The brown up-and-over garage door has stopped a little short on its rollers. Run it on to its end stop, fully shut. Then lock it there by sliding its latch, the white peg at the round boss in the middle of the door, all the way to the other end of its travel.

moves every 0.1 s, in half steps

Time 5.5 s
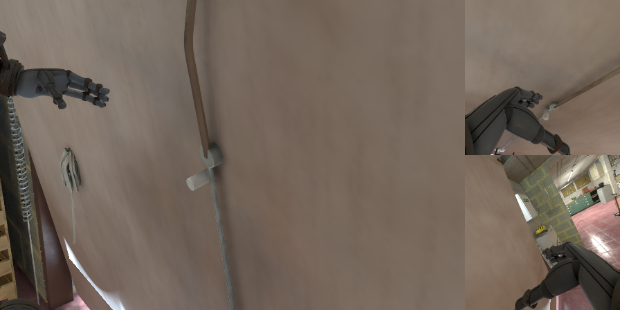C532 R505726377590516541541502409080t513490603i518589604m503590605r489590602e391675382 L436647534579520441444484419080t513510603i518411604m503411605r489410602e350694506

hold
hold
L500502500504502501500
L502508500508506502500
L504514503514510503500
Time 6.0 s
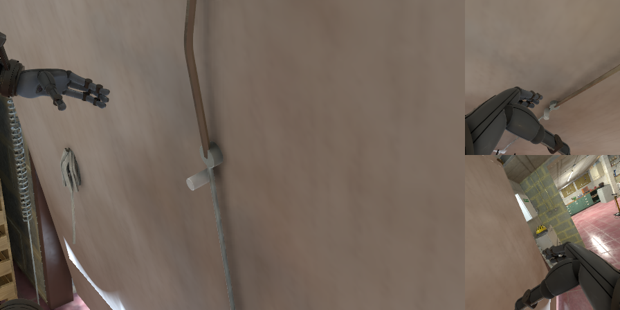C532 R505726377590516541541502409080t513490603i518589604m503590605r489590602e391675382 L436648534578521441443485419080t513510603i518411604m503411605r489410602e349694507

L505518503520514504500e496512536
L507522504526516503500e496516548
L509526504532520503500e499518551
L512530502536524502500e505518556
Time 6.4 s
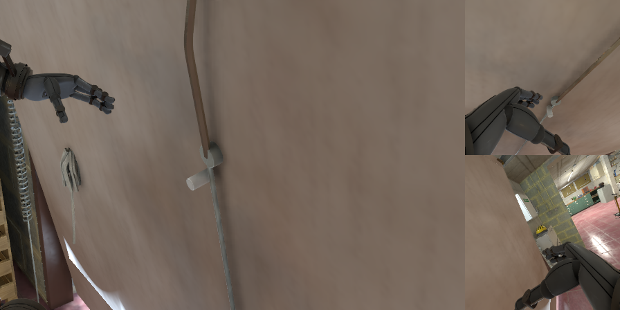C532 R505726377590517541541502409080t513490603i518589604m503590605r489590602e392675382 L438654535569536437433499426080t513510603i518411604m503411605r489410602e349697517

L514534503540526502500e509522565
L516536503547530502500e513522572
L520538502549532498500e519524574
L524538501554534497500e527526577
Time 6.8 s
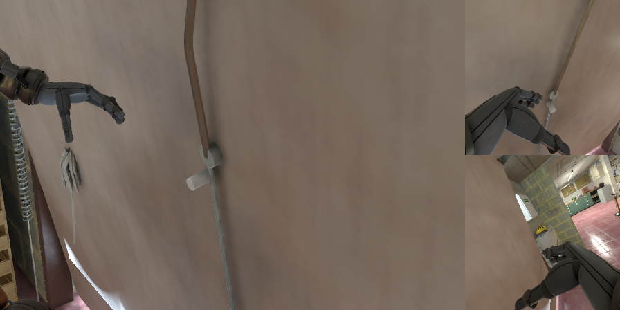C532 R505726377590516541541502409080t513490603i518589604m503590605r489590602e391675382 L441661535556555438420518443080t513510603i518411604m503411605r489410602e352702532

L527536499557536494500e537526577
L529534498559538490500e543526577
L533532497560538488500e550526574
L536528495561538484500e559524570
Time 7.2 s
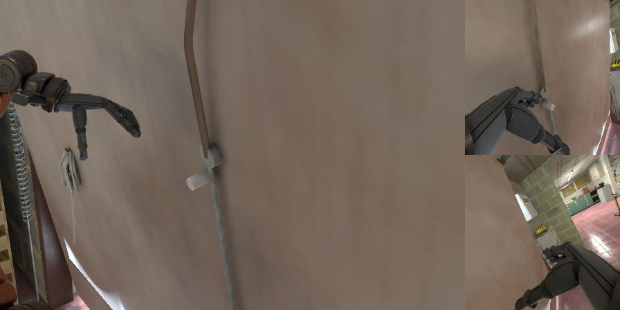C532 R505726377590516541541502409080t513490603i518589604m503590605r489590602e392675382 L448671536544578456410542485080t513510603i518411604m503411605r489410602e361708549

L538524494561538482500e564524565
L539518490561536480500e570520558
L540512486558534477500e571516550
L538506484556532475500e573516542
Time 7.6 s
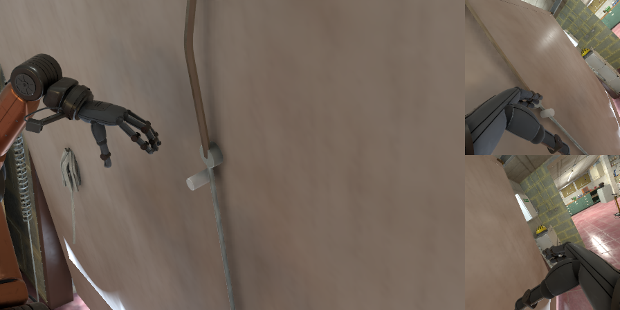C532 R505726377590517541541502409080t513490603i518589604m503590605r489590602e392675382 L456675535548586482420551532080t513510603i518411604m503411605r489410602e376713562

L536502483552530474500e572514536
L533498480548528475500e568512529
L531494480542524476500e563508521
L527492479538522477500e558506514
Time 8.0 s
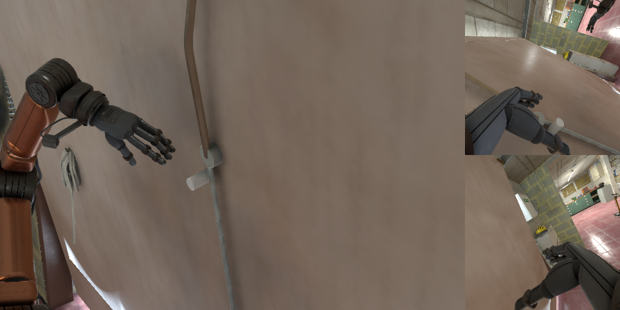C532 R505726377590517541541502409080t513490603i518589604m503590605r489590602e392675382 L464675532560580500437547562080t513510603i518411604m503411605r489410602e391715568

L523492480533520478500e553506511
L518492483528516481500e545504508
L515492487524512485500e538502504
L511492488517508487500e528500502
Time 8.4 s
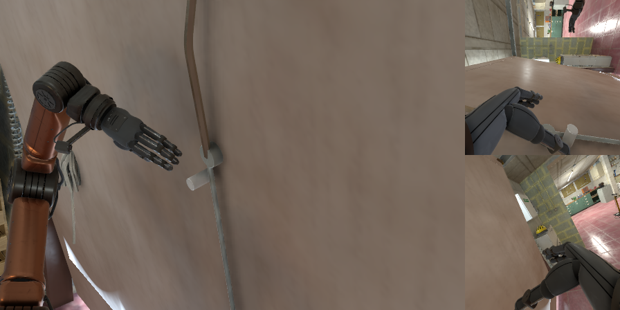C532 R505726377590517541541502409080t513490603i518589604m503590605r489590602e391675382 L470673528573568510455537581080t513510603i518411604m503411605r489410602e401716570

L506494491510506492500e518500502
L503496495505504495500
hold
hold
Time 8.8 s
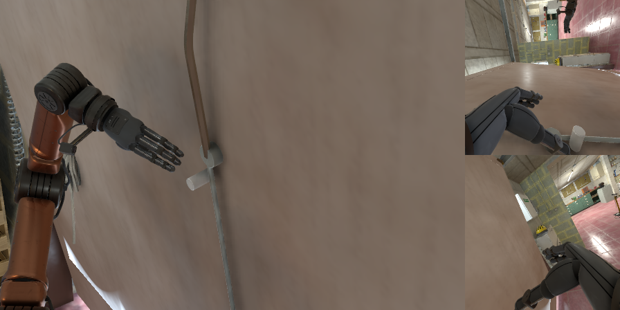C532 R505726377590517541541502409080t513490603i518589604m503590605r489590602e391675382 L471672527576564511459534584080t513510603i518411604m503411605r489410602e404716570

L507512504t500497501i500503501m500504500r500504500
L517526506t500489501i500512501m500512500r500512500
L528540512t500488501m500512500r500512500
L537546516t500487500i500511500m500512500r500512500
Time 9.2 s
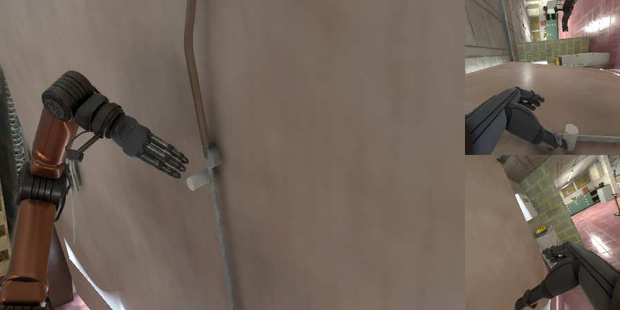C532 R505726377590517541541502409080t513490603i518589604m503590605r489590602e391675382 L474677528576564511459534584068t513501605i518421606m503420605r489420602e404720572

L543546519t500496500i500501500m500501500r500505500e516536514
L544542522t500484500i500508501m500505500r500504500e518534512
L544532524t500494500i500502500m500502500e517524508
L540522523t501483498i500509499m500506499e515516505
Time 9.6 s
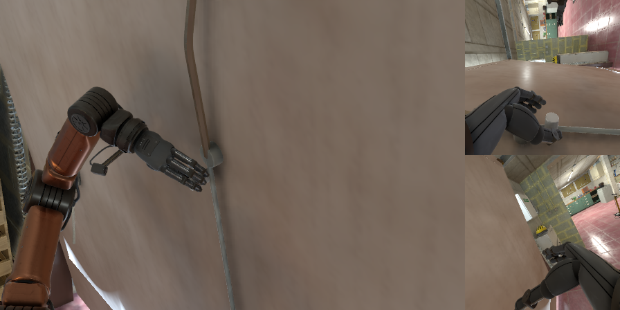C532 R505726377590517541541502409080t513490603i518589604m503590605r489590602e391675382 L484686533576564511459534584049t513489605i518428606m503426605r490426602e407727575

L530512521t500502500i500498500m500502500e514510503
L523504517t500508500i500498500m500500501e512504501
L519500514m500499501
L518500514m500499500
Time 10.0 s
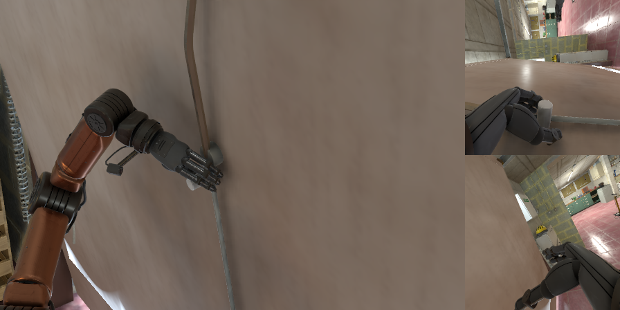C532 R504726377590517541541502409080t513490603i518589604m503590605r489590602e391675382 L490688536576564511459534585052t513492605i518427606m503427606r491426602e410728575

L517500516t500502500
L521500519
L522500521r497504501
L521502525r496505501
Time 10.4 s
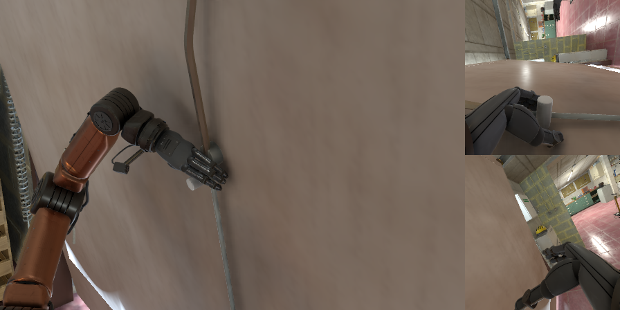C532 R504726377590516541541502409080t513490603i518589604m503590605r489590602e391675382 L492688537577563511460533586055t513494605i518427606m504427605r493423601e412728575

L527502528r495506501
L530504533r494507501
L535504536r494508501
L537504536r493508501
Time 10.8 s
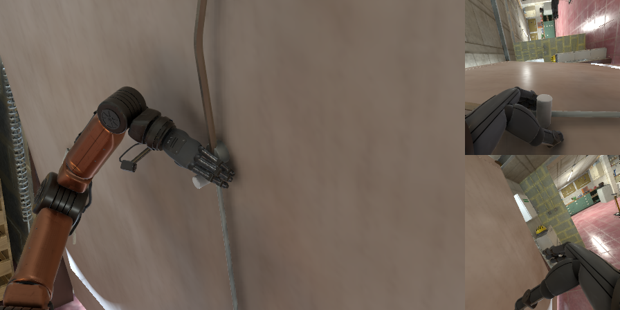C532 R504726377590516541541502409080t513490603i518589604m503590605r489590602e391675382 L496688540578562512461532587055t513494605i518427606m504427605r493423601e414729575

L539502539i500499500r494504501
L540502541t500495500i500502500m499502500r496503501e523498497
L542502542t500490500i500505500m500503500
L542500542t499488499i500506499m500504499r497503501
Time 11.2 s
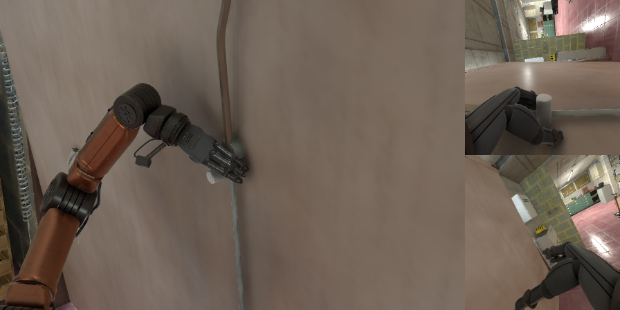C532 R504726377590516541541502409080t513490603i518589604m503590605r489590602e391675382 L502689545577563512461532586050t514491605i518429606m504428605r493423601e418729574

L544500542t499493499r496502501
L544500544t499500500i500501500m499501500
L542498544t499505500i500498500m499499500
L542498542t498506500i500497500r495502501
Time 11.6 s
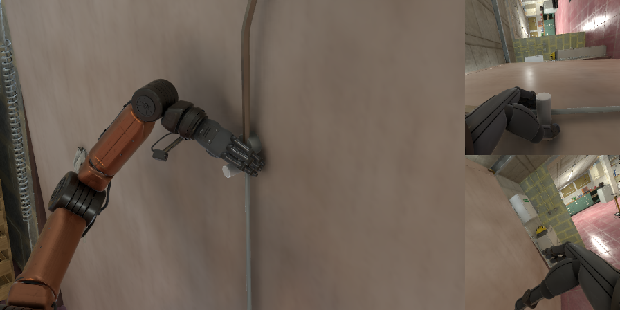C532 R504726377590516541541502409080t513490603i518589604m503590605r489590602e391675382 L510689550576564512460532586040t515484604i518432605m505429605r494422601e423727573

L539496539t498507500i500497500m499499500r495501501
L535496536t497507500
L530496533i500498500r496501501
L522498529t497506500
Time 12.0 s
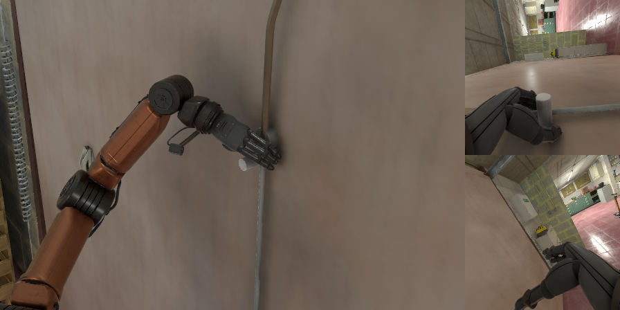C532 R505726377590516541541502409080t513490603i518589604m503590605r489590602e391675382 L517689556576564512459532585046t515488604i518429605m504428605r493421602e427725571

L518498522m499499500r497501501
L512498519r498501500
L510498519
L510500519r497501500
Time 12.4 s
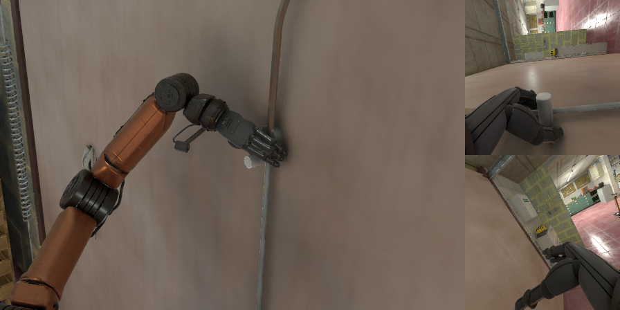C532 R504726377590516541541502409080t513490603i518589604m503590605r489590602e391675382 L519688557576564512459532585049t518489604i518428605m504427605r493419601e429724570

L510500519
hold
Lr496502501
L509502516i500499500
L507502514t494496500i500506500m500507500
L491506502t495485499i500512500m500510500r496504501e494516507
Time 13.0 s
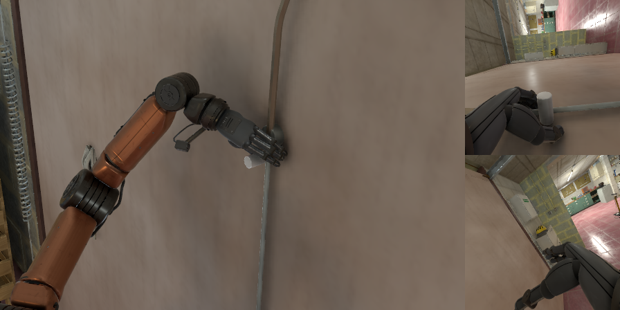C532 R504726377590516541541502409080t513490603i518589604m503590605r489590602e391675382 L519688558576564512459532586048t519489604i518429605m504428605r494419601e429724570

L473508490t497473495i500518498m500513499r496505501
L463506482t501467489i499520496m500512498r498507501
L460504475t502473489i499517495m500511497r499506501
L472500476t500485494i500509498m500510498r500504500
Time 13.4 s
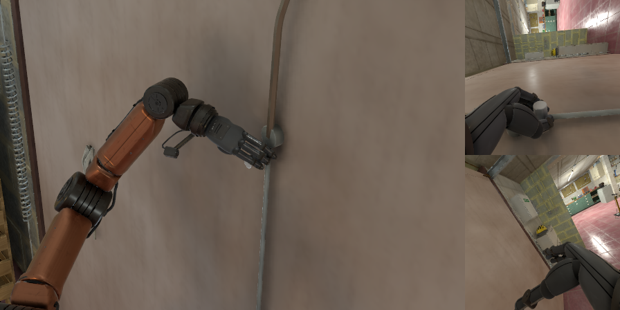C532 R505726378590517541541502409080t513490603i518589604m503590605r489590602e391675382 L513691555576564512458533584007t516465600i517449603m504442604r490425602e424728573

L483494484t499490496i500507498m500508499r500504500
L488490491t498489495i500505498m500506499r500504500
R498498500 Lt499485493i500506498m500506498r500505500
L493490494r500505500
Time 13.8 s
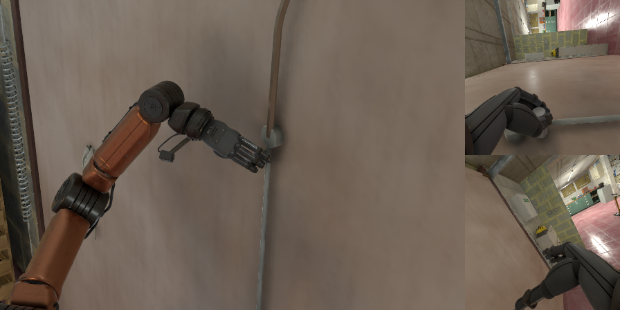C532 R505726377590517541541502409080t513490603i518589604m503590605r489590602e391675382 L512691554575565512458534584001t516464600i517453602m504446604r490430602e423729573

Lt500482490i500509497m500509497r500505499
Lt500482491m500510497r500505499
Li499509497r500505499
Lt500481490i499509497m500510497r500504500
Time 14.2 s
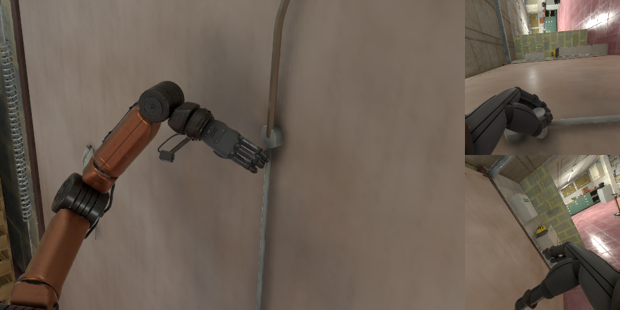C532 R505726378590517541541502409080t513490603i518589604m503590605r489590602e391675382 L512691554575565512458534584000t516463601i517454602m504447604r490436601e423729573

Lt500480489i499510496m500511496r500504500
Lr500504500
Lt500479489i500511495r500504500
L493488496i500511496r500503500
Lm501510495r500503500
Lm501511495r500503500
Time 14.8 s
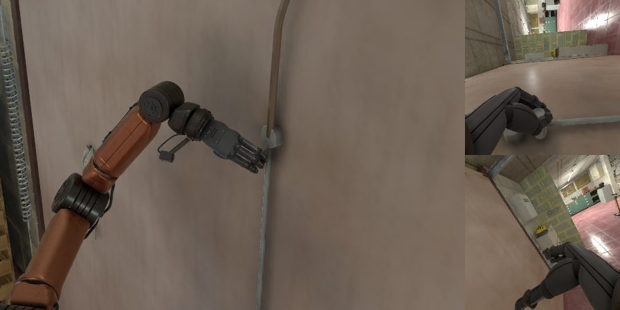C532 R505726378590517541541502409080t513490603i518589604m503590605r489590602e391675382 L512691553575565512458534584000t516463601i516454603m503449605r490442601e423729573

L493482496i501513495r500503500
L493476496i501513494r500503500
L493462496t499478488
R495498497 L493450496t500476487m499510496r500503499
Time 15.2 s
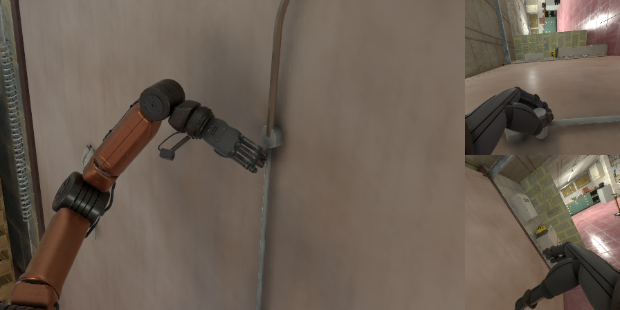C532 R505726378590517541541502409080t513490603i518589604m503590605r489590602e391675382 L512689553575565512458533584000t517464602i519456603m505450605r490445602e424727573

L491444496
L493446496
L489440496t500475486m500511495r500503499
L489446496
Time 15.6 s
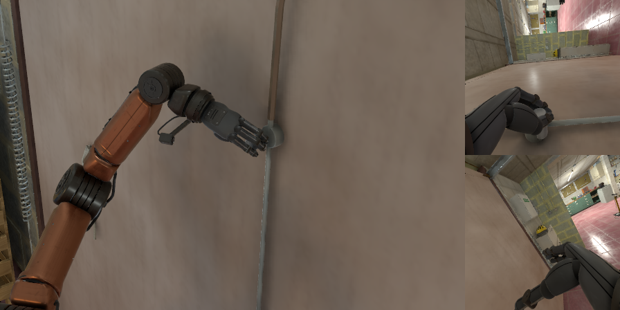C532 R505726377590517541541502409080t513490603i518589604m503590605r489590602e391675382 L512680553576564511459534585000t517464602i519456603m503449606r490445601e425719569

L491458496
L491468496e508490489
L491472496e506494493
L491472496e499490494
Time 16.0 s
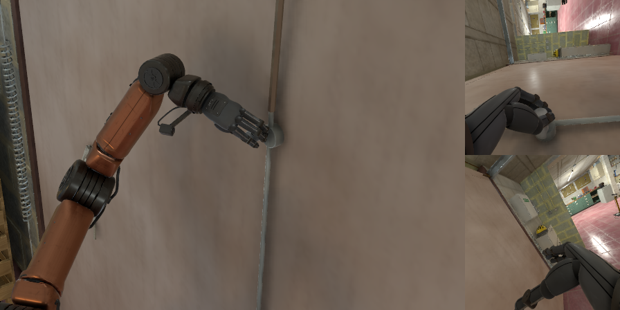C532 R505726378590517541541502409080t513490603i518589604m503590605r489590602e391675382 L512677553575565511459533585000t519465603i519455603m503449606r490447601e427716568

Le497490495
L487474495
hold
hold
L495490497t498479489i498509496m501509495r500501500
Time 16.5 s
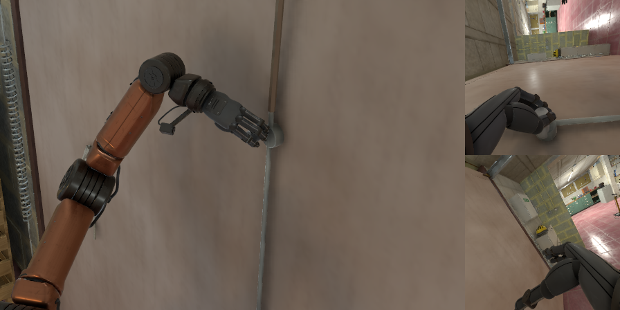C532 R505726378590517541541502409080t513490603i518589604m503590605r489590602e392674382 L512676553575565512458533585001t520466603i519455603m503449606r490447601e427716568

L496494497t499492497i499503499m500503499
L498496500t500501500i500499500m500499500r500499500
L500498500t500504500i501497500m500497500r500497500
Lt500504500i501495500m500495500r500494500
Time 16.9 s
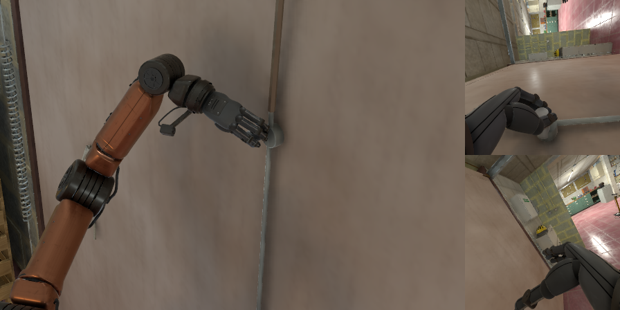C532 R505726377590517541541502409080t513490603i518589604m503590605r489590602e392674382 L512676553576563511459534585006t521469603i519453603m503447606r490447601e427717568

Lt495518501i501481502m500485499r500487501
L493502496t492535500i500468502m500475499r500472501
L484502488t492533500r500476501
L468496477t495519499i498483499m500485499r500486500
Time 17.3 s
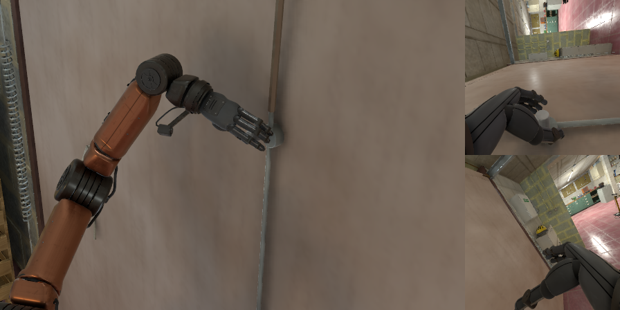C532 R505726377590517541541502409080t513490603i518589604m503590605r489590602e392674382 L511676552576564512458534584059t515498605i520425606m503425606r489422603e426717568

L456490466t498505500i498494500
L444476457i498498500
L438462454
R500500500 L440452455t500499500e481468486
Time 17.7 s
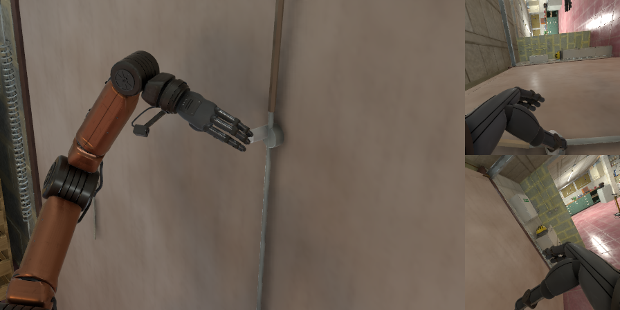C532 R505726377590517541541502409080t513490603i518589604m503590605r489590602e392674382 L499671544576564512458534584071t513503605i518419605m503419605r489419602e419714569

L447448458e488464479
L465458472
L479472483
L491486494
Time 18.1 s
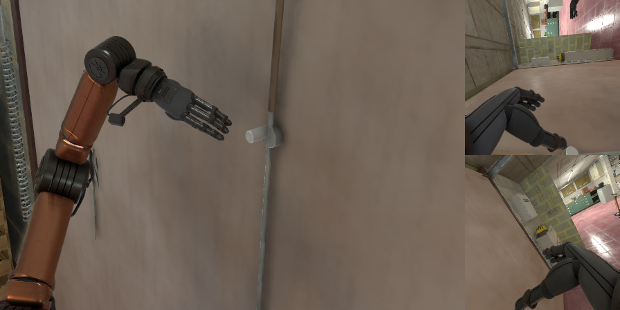C532 R505726377590516541541502409080t513490603i518589604m503590605r489590602e391675382 L491662537576564512458534584070t513502605i518419605m503419605r489419602e417707565

hold
L500498500
hold
hold
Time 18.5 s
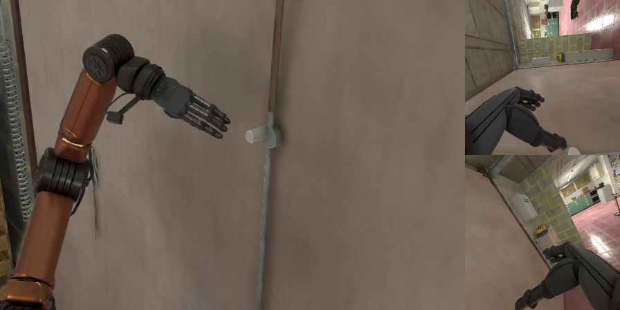C532 R505726377590517541541502409080t513490603i518589604m503590605r489590602e391675382 L490661536576564511458534584070t513502604i518419605m503419605r489419602e417707564

hold
hold
hold
hold
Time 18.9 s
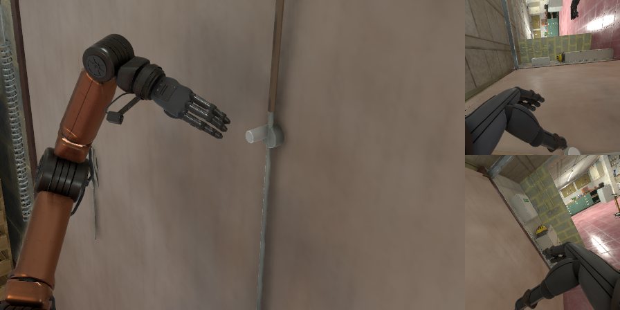C532 R505726377590517541541502409080t513490603i518589604m503590605r489590602e391675382 L491661537576564511458534584070t513502604i518419605m503419605r489419602e417707564

hold
hold
hold
L500500500
done
